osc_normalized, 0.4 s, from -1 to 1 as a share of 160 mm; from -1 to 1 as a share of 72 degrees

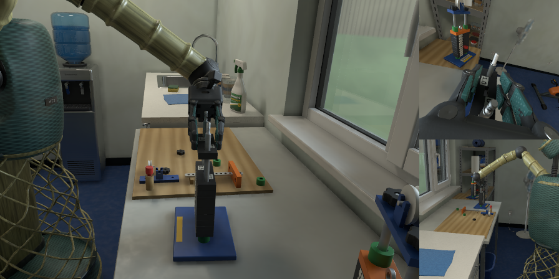R 902 -348 260, 29 -84 -45, -95 -32 -1, 40. Base. Camera 1065 -972 494, -23 91 -35, 97 26 4

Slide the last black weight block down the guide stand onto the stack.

[0.004, -0.001, -0.292, 0.000, 0.000, 0.000, 0.50, 0.000, 0.000, 0.000]
